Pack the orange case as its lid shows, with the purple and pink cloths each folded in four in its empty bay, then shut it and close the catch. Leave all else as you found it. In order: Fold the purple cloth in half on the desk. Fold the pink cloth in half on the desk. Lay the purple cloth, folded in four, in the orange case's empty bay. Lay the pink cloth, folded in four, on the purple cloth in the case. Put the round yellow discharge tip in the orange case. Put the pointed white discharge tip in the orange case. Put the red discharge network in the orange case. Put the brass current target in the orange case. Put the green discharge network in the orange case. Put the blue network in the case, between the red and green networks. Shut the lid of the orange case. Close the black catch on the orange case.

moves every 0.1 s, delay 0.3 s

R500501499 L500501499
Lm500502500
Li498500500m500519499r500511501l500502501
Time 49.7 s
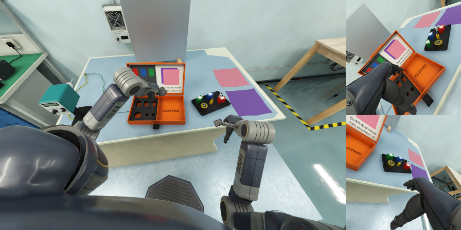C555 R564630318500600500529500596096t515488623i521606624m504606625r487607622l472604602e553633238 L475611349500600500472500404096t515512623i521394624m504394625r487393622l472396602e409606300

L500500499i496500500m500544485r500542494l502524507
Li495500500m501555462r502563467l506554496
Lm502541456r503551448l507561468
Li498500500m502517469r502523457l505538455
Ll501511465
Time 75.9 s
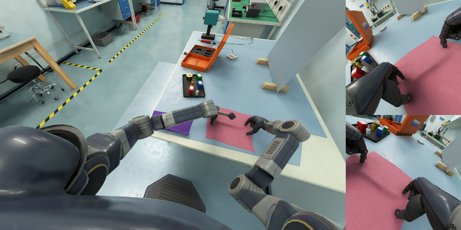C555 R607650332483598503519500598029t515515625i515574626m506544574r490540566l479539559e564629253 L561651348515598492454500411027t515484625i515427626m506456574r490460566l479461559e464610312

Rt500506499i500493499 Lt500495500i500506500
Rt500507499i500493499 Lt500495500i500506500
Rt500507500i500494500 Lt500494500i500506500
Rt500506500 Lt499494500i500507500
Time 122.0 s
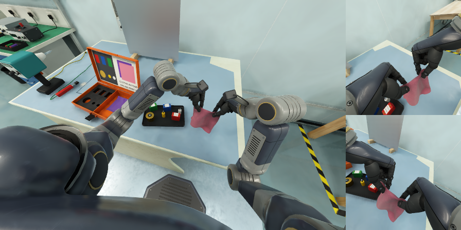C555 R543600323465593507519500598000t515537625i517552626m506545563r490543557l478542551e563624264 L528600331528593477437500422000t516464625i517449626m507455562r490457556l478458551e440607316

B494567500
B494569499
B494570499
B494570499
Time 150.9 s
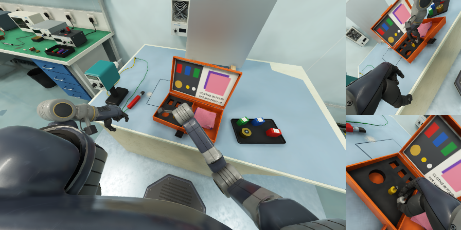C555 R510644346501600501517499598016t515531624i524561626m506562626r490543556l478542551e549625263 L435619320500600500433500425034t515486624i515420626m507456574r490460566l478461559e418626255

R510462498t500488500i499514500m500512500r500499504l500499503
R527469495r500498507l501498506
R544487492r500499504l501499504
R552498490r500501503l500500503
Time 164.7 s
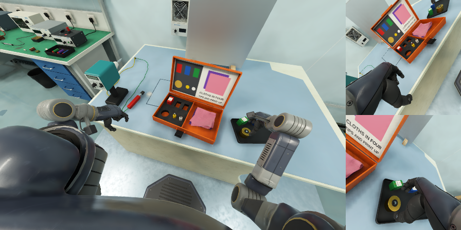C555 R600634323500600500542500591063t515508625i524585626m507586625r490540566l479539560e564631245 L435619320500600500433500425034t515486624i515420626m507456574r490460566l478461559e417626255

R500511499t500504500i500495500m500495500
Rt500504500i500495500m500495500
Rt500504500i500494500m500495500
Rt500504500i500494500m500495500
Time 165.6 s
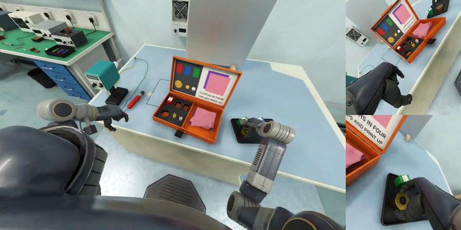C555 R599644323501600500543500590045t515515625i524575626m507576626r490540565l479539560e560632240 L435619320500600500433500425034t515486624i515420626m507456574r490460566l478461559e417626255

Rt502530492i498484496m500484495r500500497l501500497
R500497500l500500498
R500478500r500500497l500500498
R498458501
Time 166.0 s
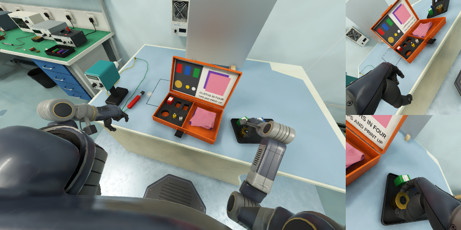C555 R599644323501600500543500590042t515517624i524574625m506575625r491540561l479539555e560632240 L435619320500600500433500425034t515486624i515420626m507456574r490460566l478461559e417626255

R487455503r500501497l500501498
R474466507501500501500
R462482511
R454495513501500501500r499501499l500501498
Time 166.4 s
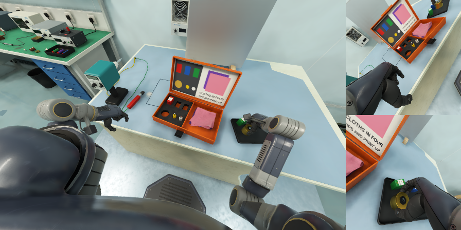C555 R595629324501600500543499590042t515517624i524574625m506575625r491541558l479540553e564630247 L435619320500600500433500425034t515486624i515420626m507456574r490460566l478461559e417626255

R450500514502500501500
R449500513502500501500
R450500514502500502500r500501499l500501499
R450500514502500502500
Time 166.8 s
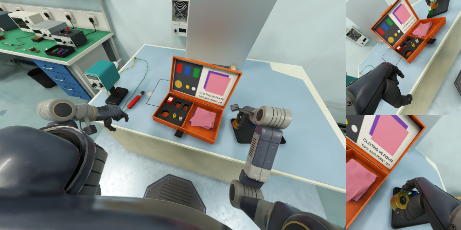C555 R575626331499600502543498590042t515517624i524574625m506575625r490542557l478541551e562630250 L435619320500600500433500425034t515486624i515420626m507456574r490460566l478461559e417626255

R450500514502500501500
R450500514502499501500e495495515
R450500514502499501500e495493517
R451500513502500501500
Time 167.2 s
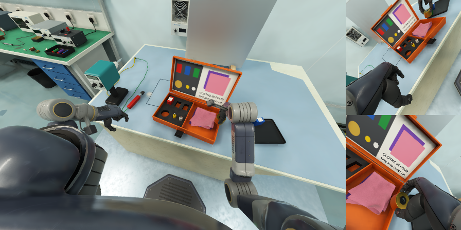C555 R553626337497600505543497590042t515517624i524574625m506575625r490542556l478542550e559629254 L435619320500600500433500425034t515486624i515420626m507456574r490460566l478461559e417626255

R451500513502500502500
R450500513
R450500514502500501500
R450500514502500501500
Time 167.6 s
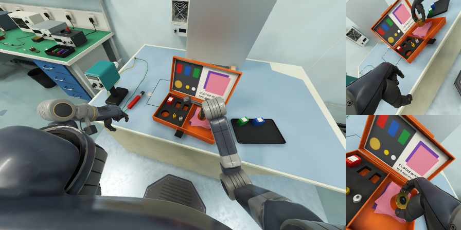C555 R534626343496600507543495590042t515517624i524574625m506575625r490542556l478542550e555626262 L435619320500600500433500425034t515486624i515420626m507456574r490460566l478461559e418626255

R451499513502500502500
R451499513502500502500
R450500514502500501500
R452502514502500501500
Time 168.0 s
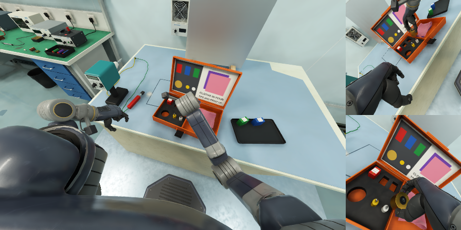C555 R509627350494599510543494590042t515517624i524574625m506575625r490542556l478542550e547620271 L435619320500600500433500425034t515486624i515420626m507456574r490460566l478461559e418626255

R460513511502500501500
R470523508
R485522504501499501500
R496515501
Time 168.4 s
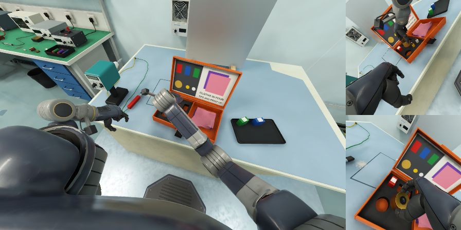C555 R491629356493599512543492590042t515517624i524574625m506575625r490542556l478542550e536614278 L435619320500600500433500425034t515486624i515420626m507456574r490460566l478461559e418626254

R502509499
R502504499
R501502499
hold
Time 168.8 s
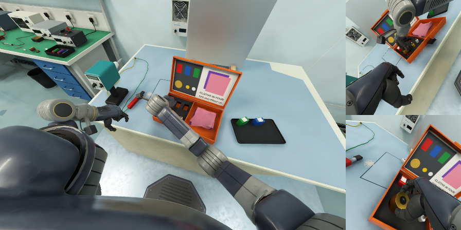C555 R486637357492599512542492590042t515517624i524574625m506575625r490542556l478542550e535614277 L435619320500600500433500425034t515486624i515420626m507456574r490460566l478461559e418626255

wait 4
R501499499
hold
hold
hold
R501501498501501501500
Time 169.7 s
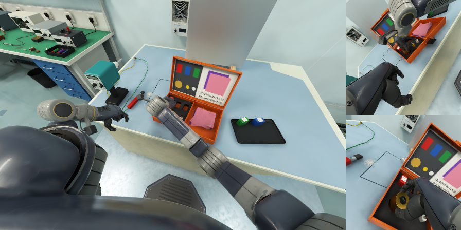C555 R487637357492599512542492590042t515517624i524574625m506575625r490542556l478542550e535614276 L435619320500600500433500425034t515486624i515420626m507456574r490460566l478461559e418626255

R500503497
R501503497
R501503497
R501503498
R500503499498500499500
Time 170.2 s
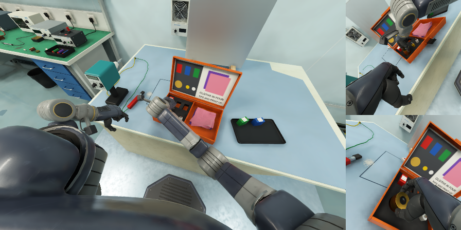C555 R487638357492599513543492590042t515517624i524574625m506575625r490542556l478542550e535615276 L435619320500600500433500425034t515486624i515420626m507456574r490460566l478461559e418626255

R500505501496500498500
R499506502495500497500
hold
R500500500
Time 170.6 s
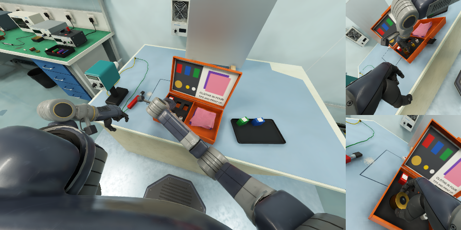C555 R487640357493599510543494590042t515517624i524574625m506575625r490542556l478542550e535614276 L435619320500600500433500425034t515486624i515420626m507456574r490460566l478461559e418626255

hold
hold
R500505500496500497500
R499509502493500495500
R499506502495500496500
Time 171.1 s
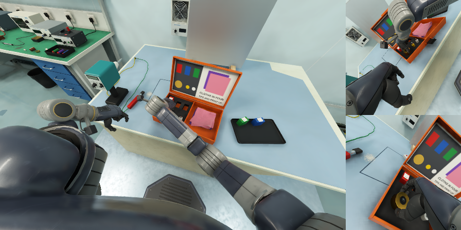C555 R486641357495600507543495590042t515517624i524574625m506575625r490542556l478542550e533613277 L435619320500600500433500425034t515486624i515420626m507456574r490460566l478461559e418626255

R500501500
hold
hold
hold
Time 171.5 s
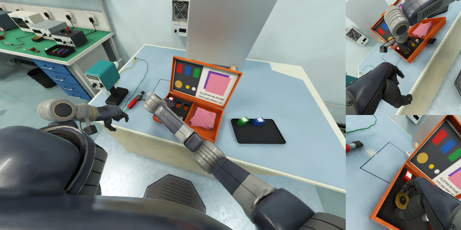C555 R486644358500600500543500590042t515517624i524574625m506575625r490542556l478542550e531610280 L435619320500600500433500425034t515486624i515420626m507456574r490460566l478461559e418626255

hold
R501500499t500515497i499492498m500492498
Rt500499500i500499500m500499500
Rt500499500i500502500m500501500
Rt500498500i500503500m500503500
Rt500498500i500504500m500504500
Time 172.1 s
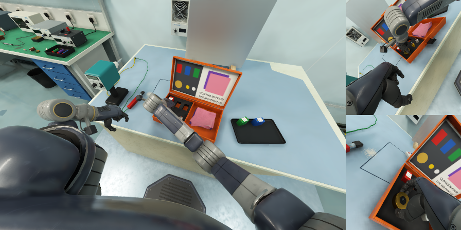C555 R486644358500600501543499590045t515515625i525574625m506575625r490542556l478542550e531610280 L435619320500600500433500425034t515486624i515420626m507456574r490460566l478461559e418626255

Rt500493500i500507500m500508500r500499502l500499501
Rt500492500i499509500m500509500r500497503l501498505
R501497499t500494500r500499506l500499504
R503479499t500498500r500499504l501498504
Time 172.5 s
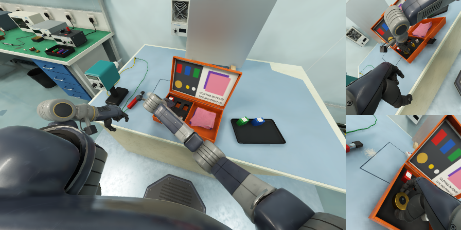C555 R486644358500600501543499590053t515512625i525579625m506580625r490542556l478542551e531610280 L435619320500600500433500425034t515486624i515420626m507456574r490460566l478461559e418626255

R509462498500502500500r500500503l500499504
R526469496500505500500t500501500i500501500r500500502l501499504
R543486493500508500500r500500502e523510499
R552497492499509500500r500500502
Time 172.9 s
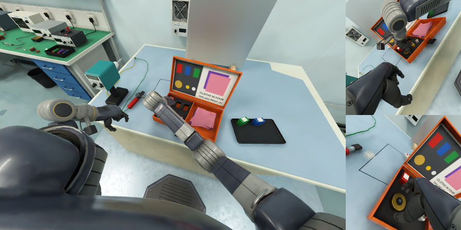C555 R488635358500600501544499590065t515507625i524586625m506586625r490540562l478539556e531608281 L435619320500600500433500425034t515486624i515420626m507456574r490460566l478461559e418626255

R553500492499510500500r500500502l500500501
R552501492500510500500r500500502
R552501492500510500500
R553502492500510500500
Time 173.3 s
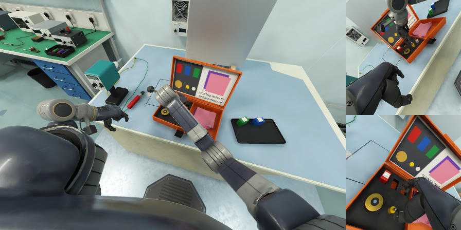C555 R511631354500600500557500582064t515507625i524586625m506586625r490540565l479539559e541614279 L435619320500600500433500425034t515486624i515420626m507456574r490460566l478461559e417626255

R552502492500510500500
R552501492499509499500
R552501492500509499500
R552501492500510500500
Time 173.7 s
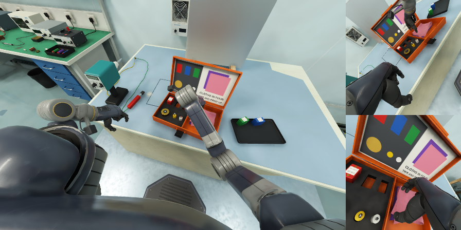C555 R531631352499600501567500574064t515507625i524586625m506586625r490540566l479539559e550619273 L435619320500600500433500425034t515486624i515420626m507456574r490460566l478461559e417626255

R552501492500510500500
R552501492500510499500
R552501492500510499500
R552501493500510500500
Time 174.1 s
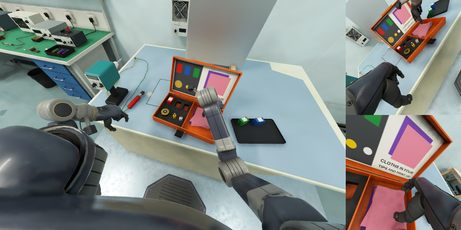C555 R554631348499600500577500563064t515507625i524586625m506586625r490540566l479539559e556622268 L435619320500600500433500425034t515486624i515420626m507456574r490460566l478461559e417626255

R552501492500509500500
R552501492500509500500e516499496
R552501492500510499500
R552501492500510499500
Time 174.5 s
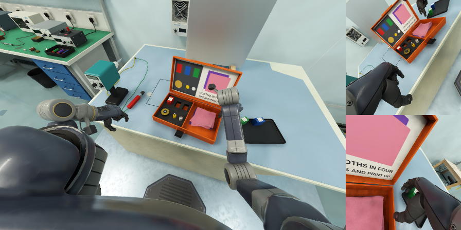C555 R580631344499600500587500550064t515507625i524586625m506586625r490540566l479539559e562623266 L435619320500600500433500425034t515486624i515420626m507456574r490460566l478461559e417626255

R548501493500509500500
R530501495500506500500
hold
R500500499
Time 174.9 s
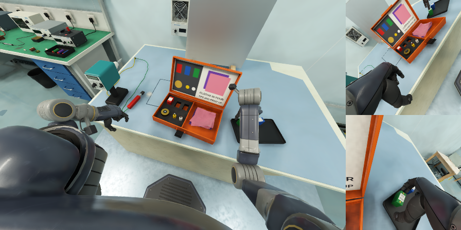C555 R600632342500600500592500538064t515507625i524586625m506587625r490540566l479539559e568622265 L435619320500600500433500425034t515486624i515420626m507456574r490460566l478461559e418626255

hold
hold
hold
hold
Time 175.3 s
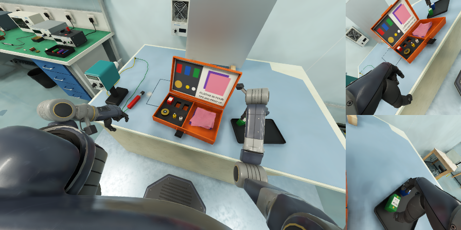C555 R603632341500600500593500537064t515507625i524586625m506587625r490540566l479539559e569622265 L435619320500600500433500425034t515486624i515420626m507456574r490460566l478461559e418626255

hold
R499501500
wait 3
R499515501t500504500i500495500m500495500
R499528502
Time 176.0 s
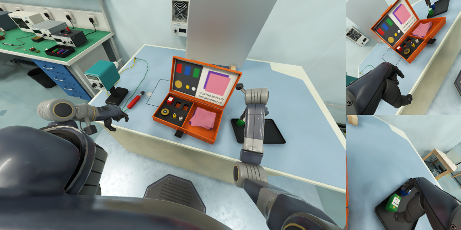C555 R602632341500600500593500537064t515507625i524586625m506587625r490540566l479539559e568622265 L435619320500600500433500425034t515486624i515420626m507456574r490460566l478461559e418626255

R499528500t500504500i500495500m500495500
R500520499t500504500i500495500m500495500
R500511499t500504500i500495500m500495500
Rt500504500i500495500m500495500
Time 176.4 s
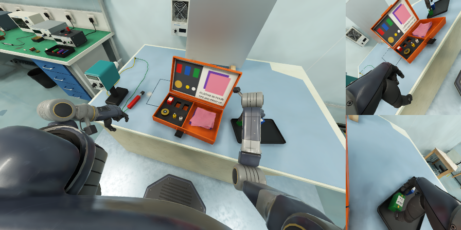C555 R602641342500600500593500537056t515511625i524582625m506582625r490540566l479539559e567624262 L435619320500600500433500425034t515486624i515420626m507456574r490460566l478461559e418626255

Rt500504500i500495500m500495500
Rt499500500i499500500m500499500
Rt500506499i500498500m500498499
Rt501512498i500496499m500496498r500500497l501500498
Rt501515498i500493499m500494498
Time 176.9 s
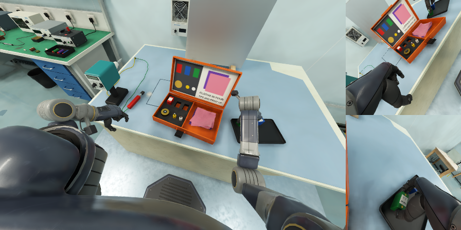C555 R602643342500600500593500537048t515513625i523577625m506576626r490540566l479539559e567625261 L435619320500600500433500425034t515486624i515420626m507456574r490460566l478461559e418626255

Rm500493498r500500497l501500497
Rt501514498i499492499m500491498r500500497l501500497
Rr500500497
R500496500t501515498m499492499r500500497l500500498
R500476500r500500497l500500498
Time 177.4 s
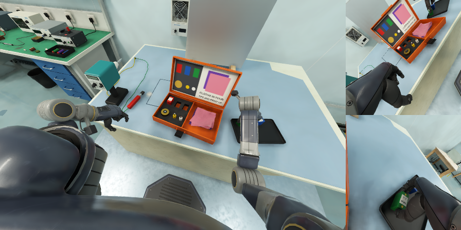C555 R602643342500600500593500537045t515516624i524576625m507576625r490540562l479539556e567625261 L435619320500600500433500425034t515486624i515420626m507456574r490460566l478461559e418626255

R497457499501499500500
R484458500501496500500r500501498l500501498
R469470502501493500500
R456485504502490500500
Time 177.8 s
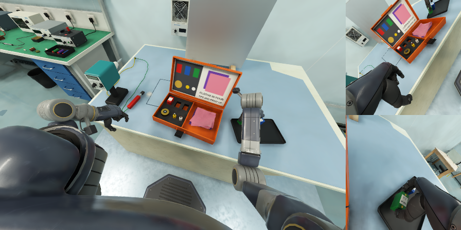C555 R601631342500600501593500538045t515515624i524576625m506576626r491540558l479539553e568622265 L435619320500600500433500425034t515486624i515420626m507456574r490460566l478461559e417626255

R448495504503488501500r499501499l500501499
R445500504502487501500
R445501504502487501500
R446501507503487501500t500515498r500501499l500501499e491501500
